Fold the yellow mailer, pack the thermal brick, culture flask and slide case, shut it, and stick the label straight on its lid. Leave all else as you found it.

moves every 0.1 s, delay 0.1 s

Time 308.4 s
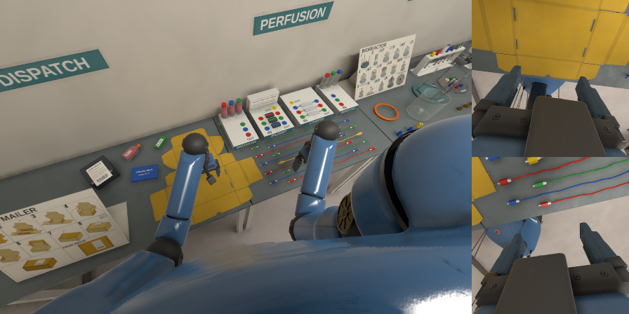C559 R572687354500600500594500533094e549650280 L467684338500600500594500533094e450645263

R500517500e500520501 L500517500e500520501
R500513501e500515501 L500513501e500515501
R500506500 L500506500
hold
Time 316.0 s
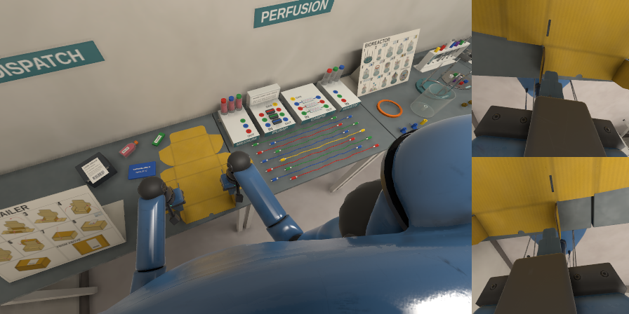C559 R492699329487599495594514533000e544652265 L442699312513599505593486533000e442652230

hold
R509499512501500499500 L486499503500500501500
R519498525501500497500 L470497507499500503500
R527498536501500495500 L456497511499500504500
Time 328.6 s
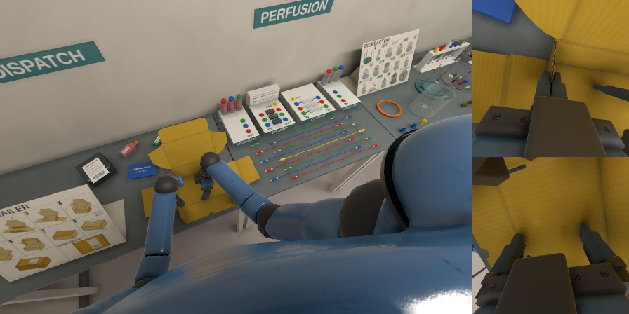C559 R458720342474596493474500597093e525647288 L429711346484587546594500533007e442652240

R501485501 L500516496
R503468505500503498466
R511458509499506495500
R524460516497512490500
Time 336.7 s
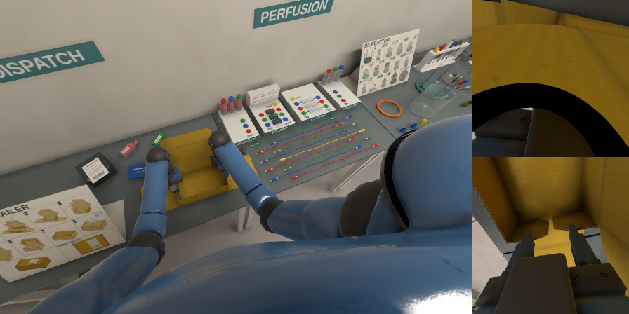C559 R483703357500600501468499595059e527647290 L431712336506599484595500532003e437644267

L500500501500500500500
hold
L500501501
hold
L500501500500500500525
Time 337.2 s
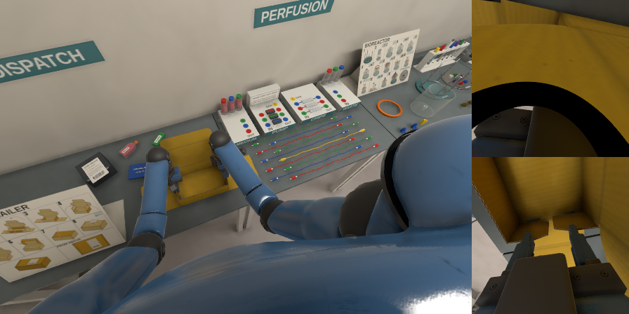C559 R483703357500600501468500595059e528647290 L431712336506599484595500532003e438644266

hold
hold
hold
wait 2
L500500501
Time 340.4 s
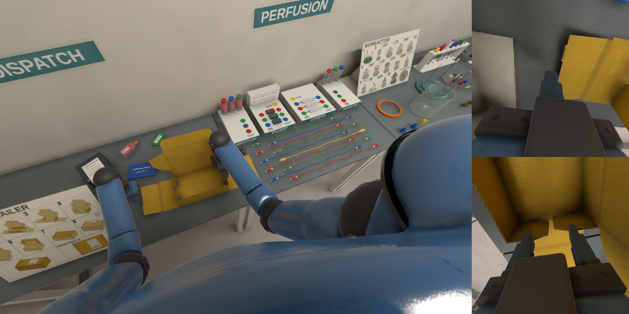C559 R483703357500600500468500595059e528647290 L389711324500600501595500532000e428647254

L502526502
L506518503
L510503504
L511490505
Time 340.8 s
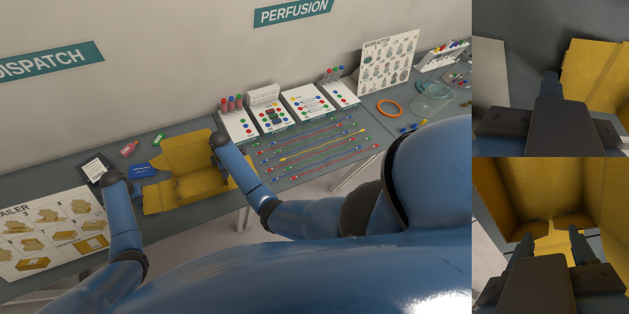C559 R484703357500600500468500595059e528647290 L391719325500600500595500532000e428647256

L511484504500500499518
L509481503
L508481503500500499537
L509482504
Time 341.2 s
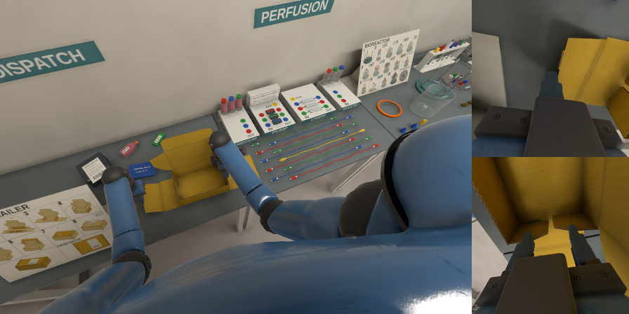C559 R484703357500600501468500595059e528647290 L394712326500600500595500533000e430647255

L512485505500500500540
L517490507500500500540
L519495507500500500540
L513502505500500500531
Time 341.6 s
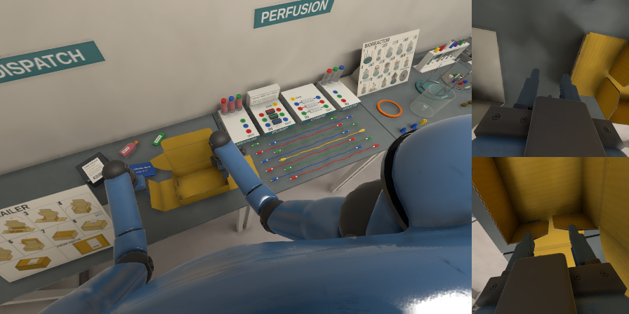C559 R484703357500600501468500595059e528647290 L400706328500600500595500532044e431648255

L506510503
L500518501
L495524499
L493524498
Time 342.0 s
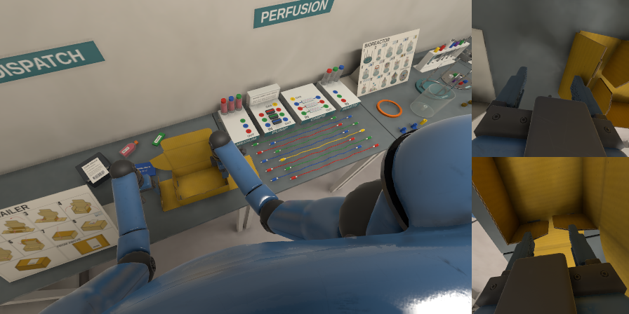C559 R483703357500600500468500595059e527647290 L403709329500600500595500533075e432648255

L493518498
L497504499
L502491501
L507482503
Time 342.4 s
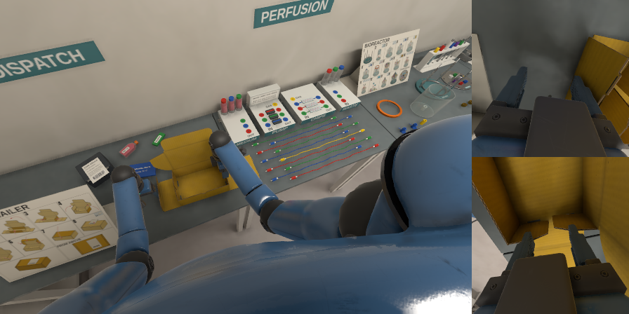C559 R484703357500600500468500595059e528647290 L400716328500600500595500533075e431648256

L512478505
L516478506
L519480508
L524483510
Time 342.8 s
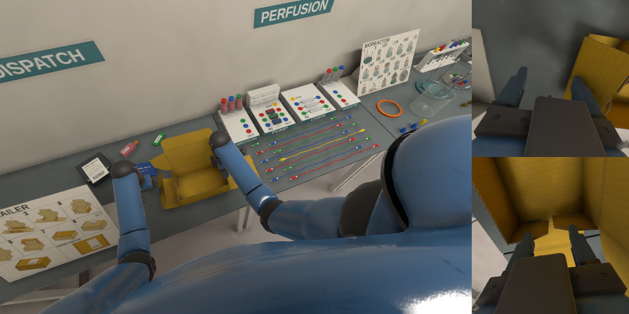C559 R484703357500600501468500595059e528647290 L404707329500600500595500533075e433648255

L528485511
L529490512
L529496512
L529501511
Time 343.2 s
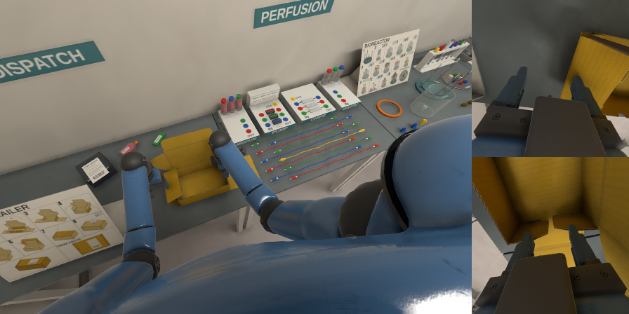C559 R484703357500600501468500595059e528647290 L415701333500600500595500532075e435648257

L527506511501500500485
L522514513509500503500
L516520515517499506460
L509522514521499508460
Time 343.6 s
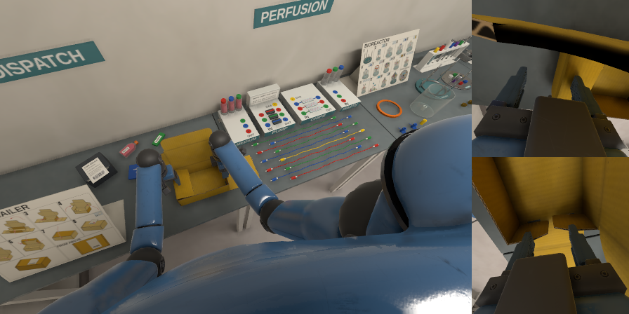C559 R483703357500600500468500595059e527647290 L426703338498600505595500532072e438648256

L501522513522500508460
L496521513521500508465
L494519513517500507500
L496516508510500504500
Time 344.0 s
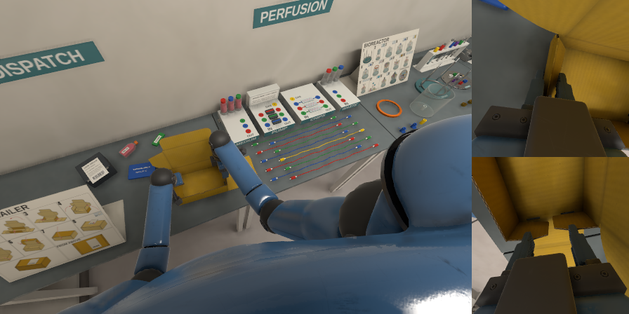C559 R483703357500600500468500595059e527647291 L428711344488593536594500533020e441651244

L498515504
L498515502
L499515502
L499516501
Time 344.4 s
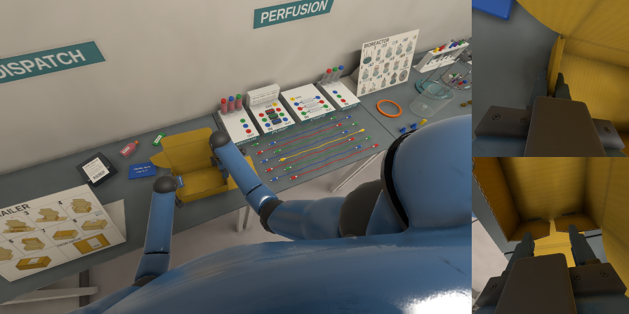C559 R483703357500600500468500595059e527647291 L428713346486588545595499532015e441651242

L499517501499499501504
L499518501
L499518500
L499519500
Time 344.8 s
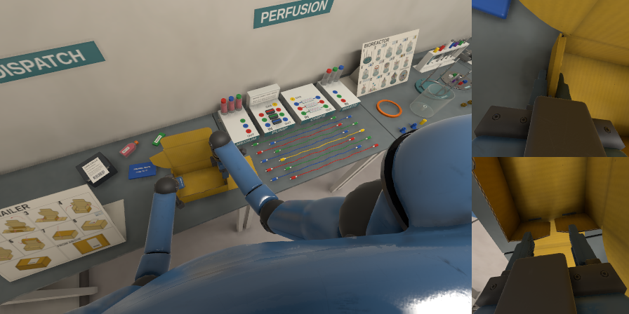C559 R483703357500600500468500595060e527647291 L428716347486588545595499531015e441651242

L499519500
L499519501
L500518501
hold
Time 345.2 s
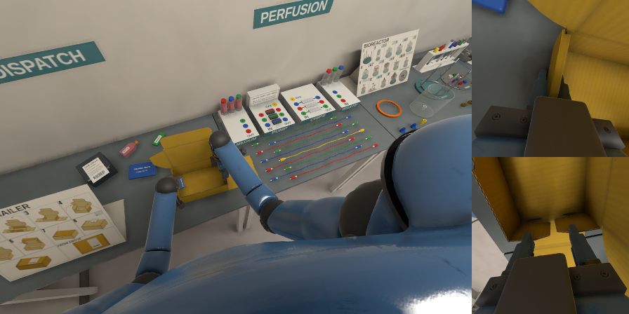C559 R483703357500600500468500595059e527647291 L427719347485589543595500532015e441651244

hold
R505492500500507500460 L499513501502500501490
R512480500500516500460 L499511501
R523481506500529500460 L499508501
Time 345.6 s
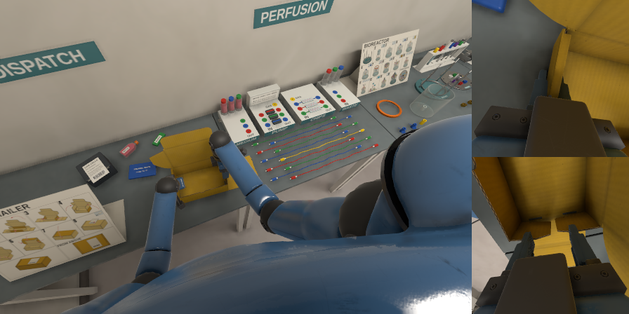C559 R485702356501600500472500596060e528647290 L428719346486589543595500532014e441651244

R534490510499541500460 L499506501
R540497512500546500460 L500505502
R542502514500547500473
R543510516500546500500
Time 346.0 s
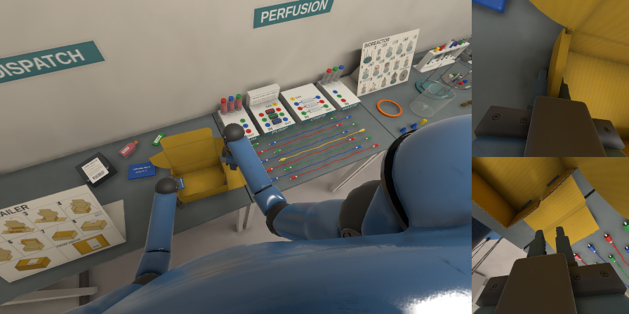C559 R498696359500600500527500596020e533648288 L428719346486589543595500532014e441651242

R541517518500544500500 L499505501502499501500
R539525519500540499500
R534528520500535499500
R526524516500526499500
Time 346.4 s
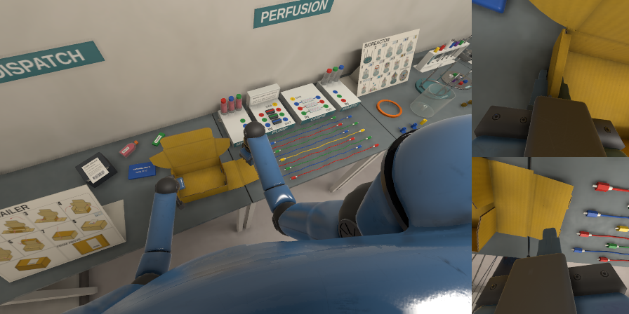C559 R517703366500600500581500559000e537649289 L428719346486589543595500532014e441651242

R517518511500518500500
R508509506501509500500
R502503502
hold
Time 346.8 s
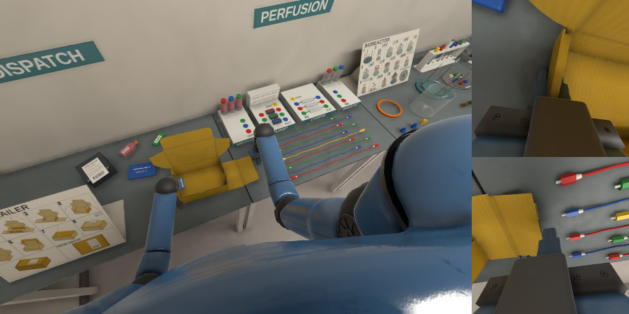C559 R525711371500600500595500532000e539648293 L428719345486589543595500532014e441651242

hold
hold
hold
R499501502
hold
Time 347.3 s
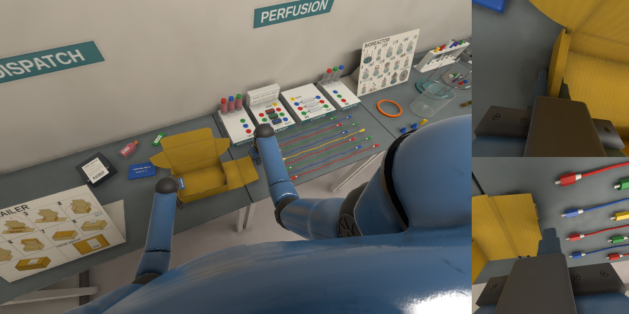C559 R525711371500600500595500533000e539648292 L428719346486589542595500532014e441651243

hold
hold
R498516498499502500500
R496529496499504500500
R493521496
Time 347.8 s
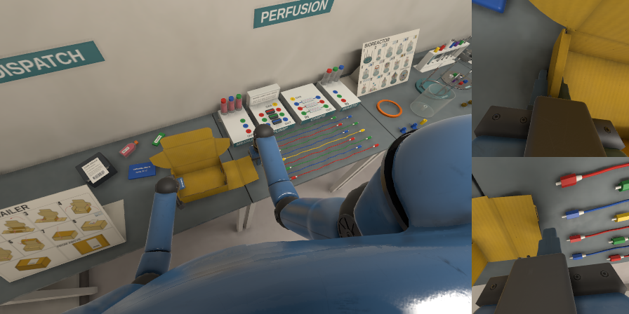C559 R525713371500600500595500532000e539648293 L428719346486589542595500532014e441651243

R489504497500501500500
R489491497
R489484497500500500518
R490482497
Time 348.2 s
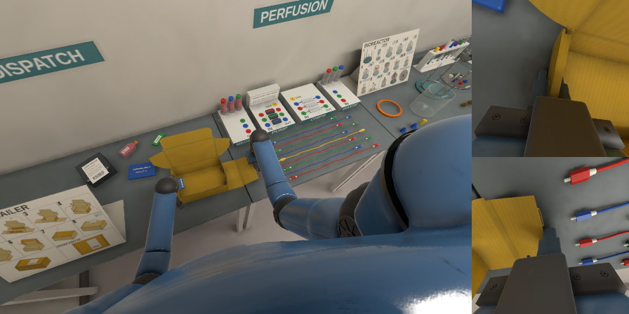C559 R521717369501600500596499529000e538648292 L427719345486589542595500532014e441651243

R490482497500500501537
R489483497
R485486496499500501540
R481492495499500501533
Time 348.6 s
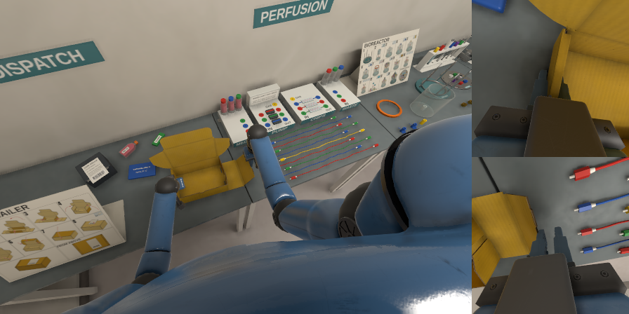C559 R518708369501600500596499529023e537648291 L428719346486589542595500532014e441651243

R481495495500500500536
R486502496
R493510499
R501519501
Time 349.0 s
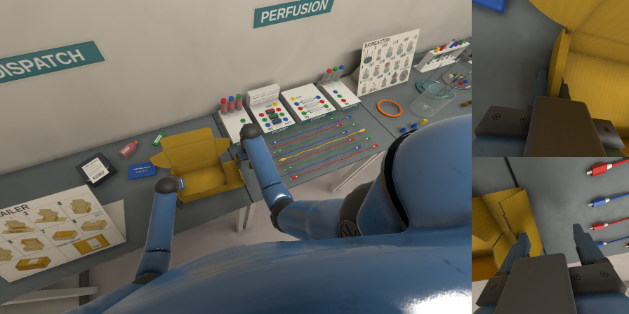C559 R511706366501600500596499529074e536648290 L428719346486589542595500532014e441651243

R505524502
R507523503
R507518503
R503505501
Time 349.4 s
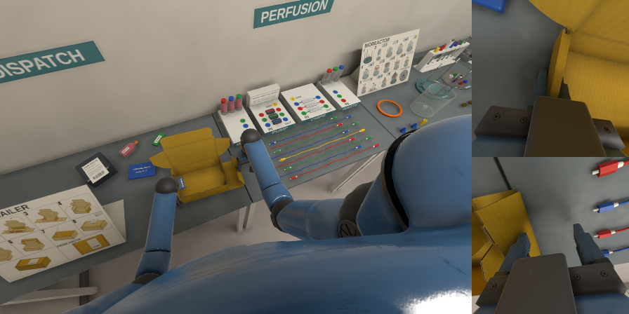C559 R513714367500600500596500529074e536648291 L428719346486589542595500532014e441651243

R498491500
R492482499
R488479497
R484479496
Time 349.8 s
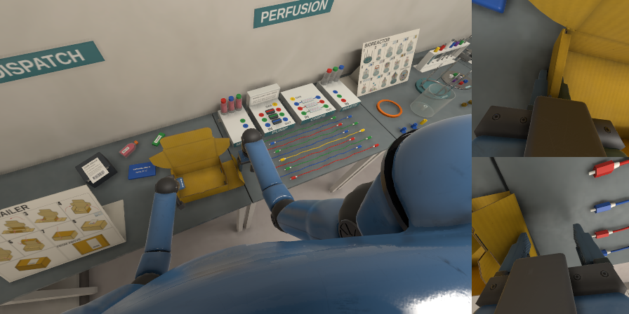C559 R512712367500600500596500529074e536648291 L428719345486589542595500532014e441651243

R480480495
R474482493
R470485492
R469491492
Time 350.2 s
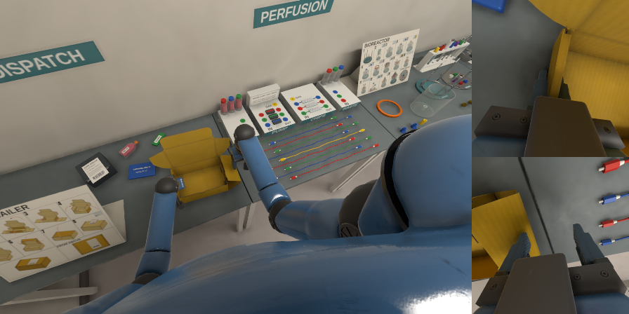C559 R504703364501600500596499529074e534648290 L428719346486589542595500532014e441651243

R470496492
R471502492
R472507493501500501486
R475514498509500503500
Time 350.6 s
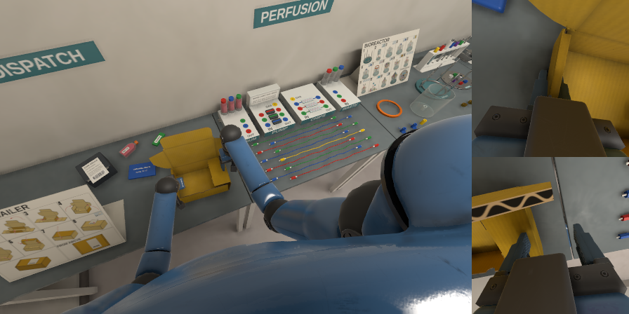C559 R492701361500600500596500529074e530647291 L428719346486589542595500532014e441651243

R478520503517500505460
R485522506521501506460
R491521510522501506460
R495520513522500506460
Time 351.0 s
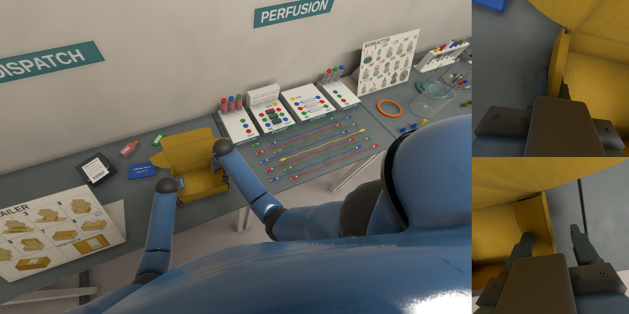C559 R483708360493598520596500529059e532649283 L428719346486589542595500532014e441651243

R495517513519500505464
R499514509511500503500
R501510505
R501508503
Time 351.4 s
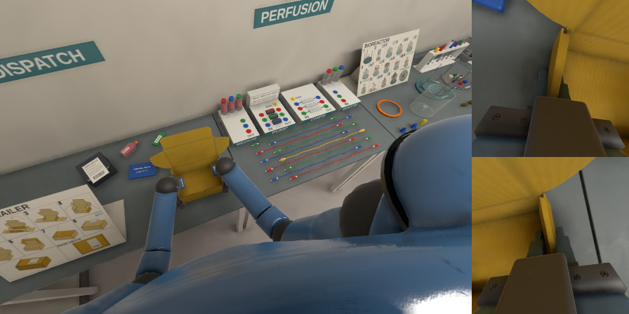C559 R481714365486589544596501529018e536651276 L428719346486589542594500533013e441651243

R500510503
R500513503
R500515502500501499496
R501518502500501499504
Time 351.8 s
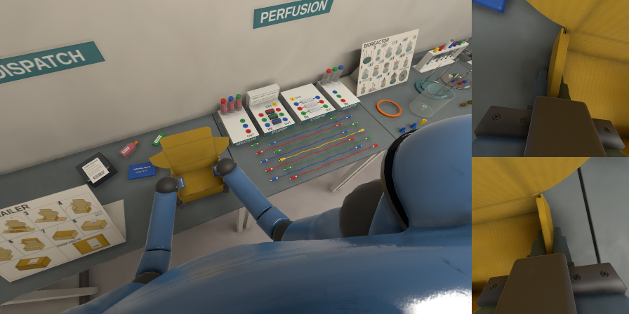C559 R480715365485588545595501530015e536651276 L428719346485589542594500533013e441651244

R501519501
R500520501
R500519501
R500519502
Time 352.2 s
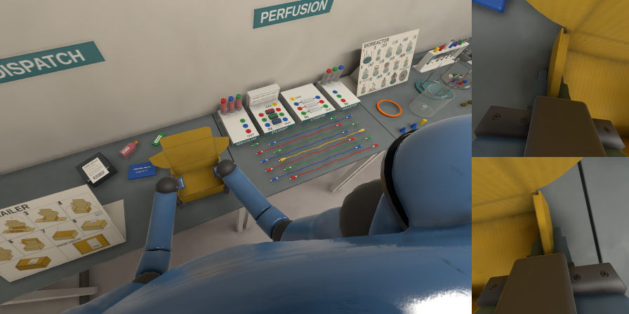C559 R481718365486589544596500529014e535651277 L428719346485589542594500533013e441651244

R500519502
hold
R500517502502500500506
hold
hold
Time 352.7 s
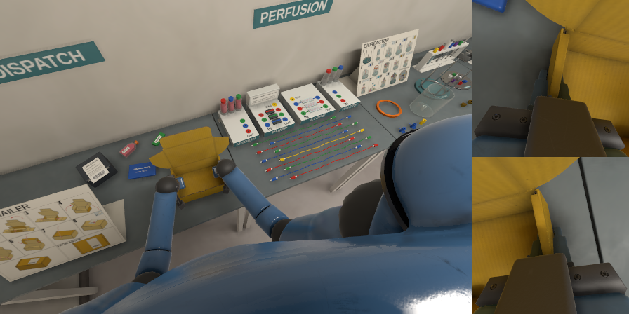C559 R480719366486589543596500529014e535651278 L427719347485589542594500533013e441651245

hold
hold
hold
hold
R500512502502500500510 L499503502502500501510
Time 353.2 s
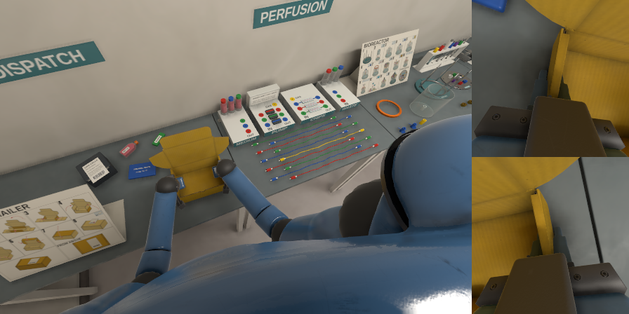C559 R480719366486589543596500529014e535651278 L427719347485589542594500533013e441651244

R500506502 L499500502
R500501502 L499497502
R499496503503501500510 L499495501502500501520
R500496502 L499495501
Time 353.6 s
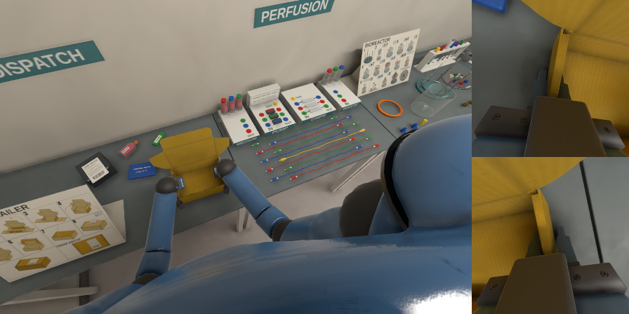C559 R481718364487589543596500529031e536651276 L428718345485589543594500533021e442651242

hold
hold
hold
hold
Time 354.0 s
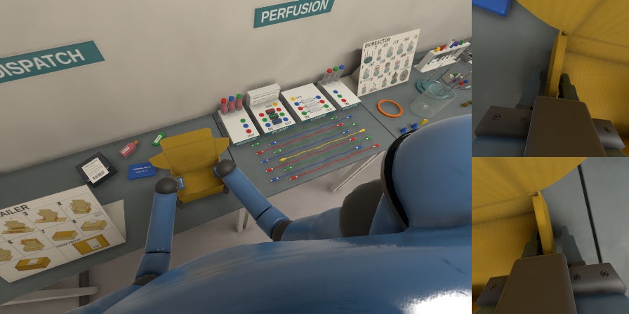C559 R481717365487589544596500529034e536651275 L428717345485589544594500533033e442651241

hold
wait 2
R501500499 L500500499
hold
hold
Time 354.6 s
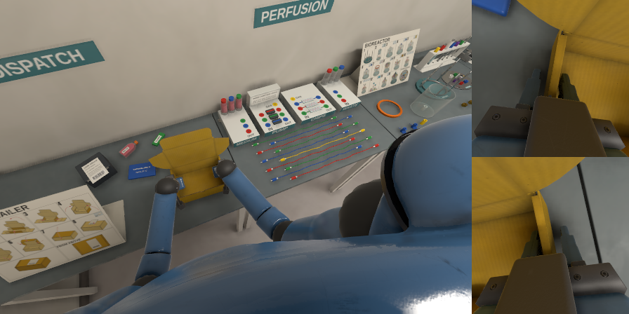C559 R481717364487589545596500529034e536651275 L428717345485589544594500533033e442651241

hold
R502487493 L503487493
R504471486 L505472486
R507459480 L506459481
R510453481499500500500 L503453479500500500540
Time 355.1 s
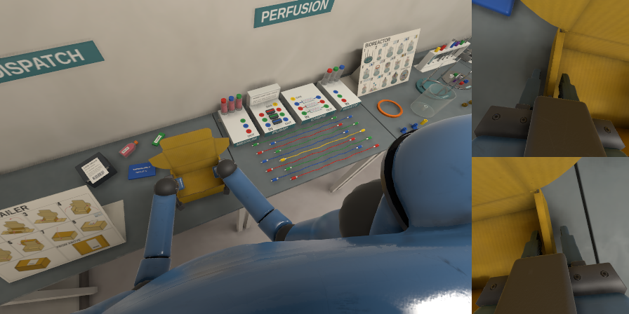C559 R482711361487589545596500529034e539652271 L429711342485589544594500533033e442652236

R518455495492498498500 L489452488498500499540
R524464512485497495500 L474454499496500498540
R524485520485497495500 L466456507494500498540
R519504519489498496500 L463458510494500498537
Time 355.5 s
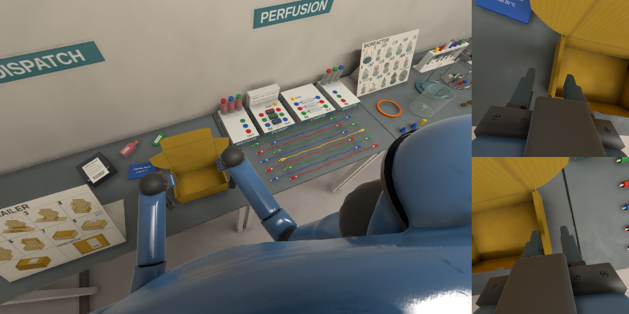C559 R489692360489593534595500531034e538652274 L424690338486590542595499533057e441652236

R512508510494499497500 L460460510494500499500
R505502502498500499500 L457463508494499499500
L453468507495499498500
L451475508495500498500
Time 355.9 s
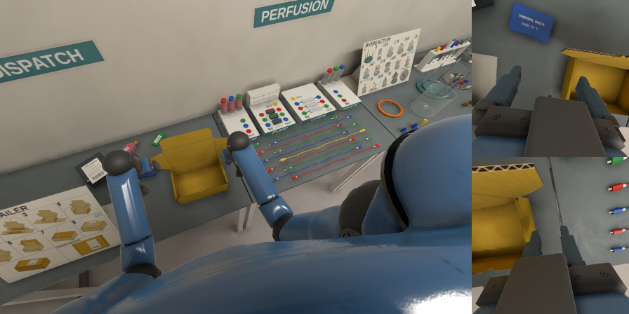C559 R495694363491597524594500533034e537650279 L408673340488593534594500533094e436649250

L449483510495500499500
L451489511495500499500
L462493509496500499500
L474496505497499500500
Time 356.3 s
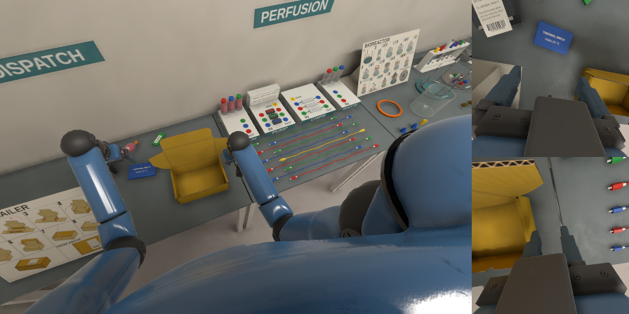C559 R495693363491597524594500533034e537651279 L386665345491596526594500533094e424642265

L487498501499499500500
hold
hold
hold
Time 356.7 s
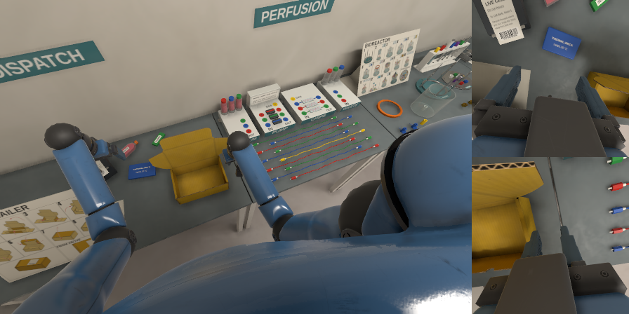C559 R495694363491597524594500533034e537651279 L379664346492597524594500533094e420639269

B500501499
L500500501 B502506492
B507516477
B512527461
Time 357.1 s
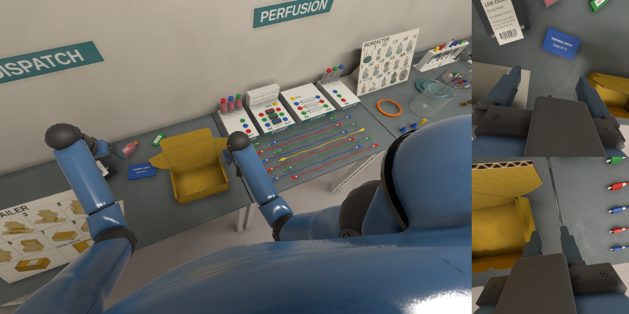C559 R495694363491597524594500533034e536651279 L378663346492597524594500533094e419640269

B516537448
B518543439
B521547433
B521547432
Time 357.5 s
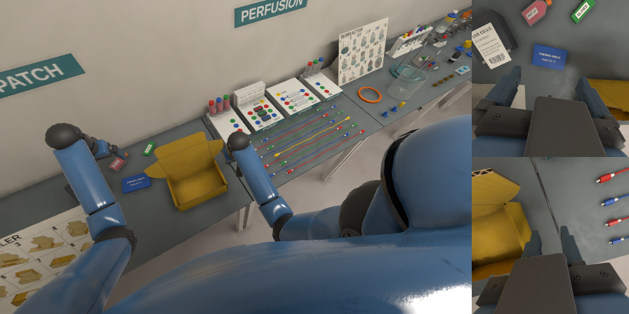C559 R495693363491597524594500533034e536651279 L379663347491597524594500533094e419640269

B520545434
B518540441
B515533451
B510524465
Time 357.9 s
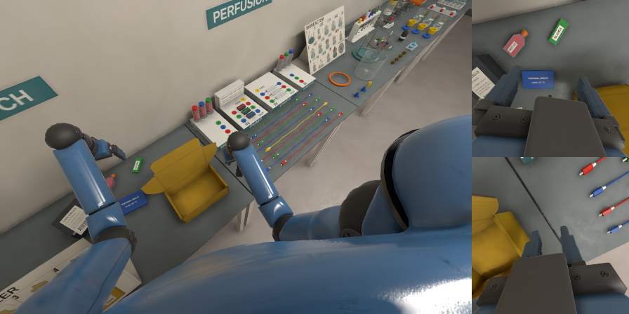C559 R495694363492597524594500533034e537651279 L379664347492597524594500533094e420640269

B505513480
hold
hold
hold
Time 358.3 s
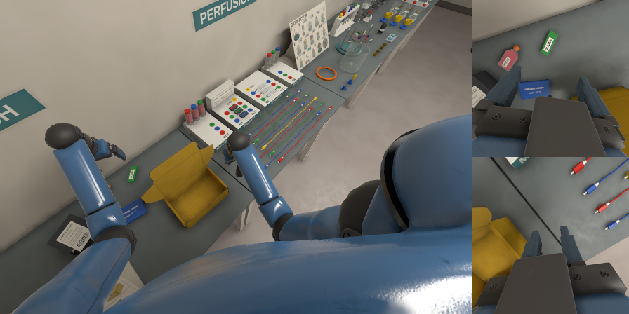C559 R496694363492597524594500533034e538651279 L379664346492597524594499534094e421639269

hold
hold
hold
L499510493499489498500 B500500500
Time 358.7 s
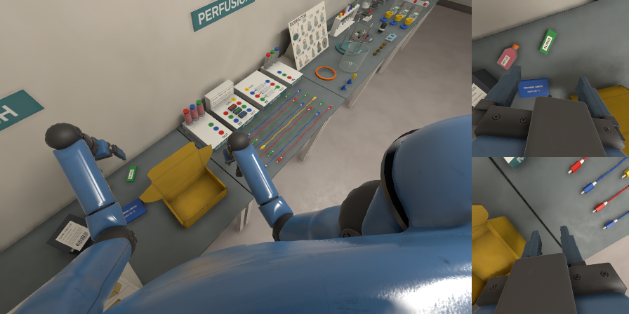C559 R495694363491597524594500533034e536651279 L379663347491597524594500533094e419640269

L501520485499477496500
L502527479499468495500
L502532475498462495500
L501536473498460494500
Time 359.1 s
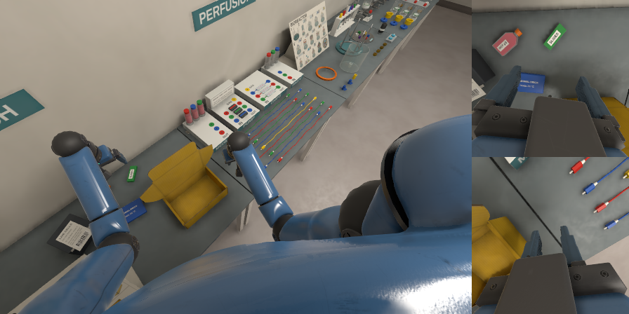C559 R495694363491597524594500533034e536651279 L379671341490597520580496560094e422642264

L500537473498459493500
L500536474498459493500
L502536474498459494500
L502535474498459494500
